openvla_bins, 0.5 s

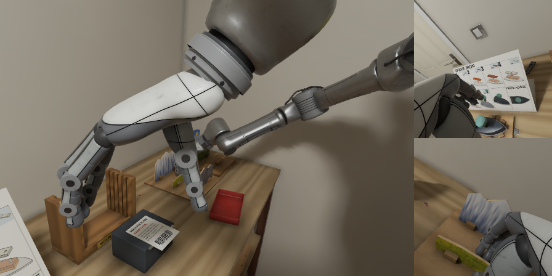R -90 144 1010, -15 96 22, -89 -23 39, 25, tips 15 30 134, 25 71 135, 6 71 136, -11 72 131. L -69 67 274, -9 93 35, 98 2 20, 104, tips 9 10 133, 25 -112 135, 6 -113 135, -11 -113 131. Base. Camera 534, 9 -93 -35

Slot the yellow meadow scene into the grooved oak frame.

128 128 128 128 128 128 32 129 134 128 129 123 127 128 123 127 128 124 128 128 128 128 128 128 128 255 128 128 128 128 128 128 128 128 128 128 128 128 128 128 128
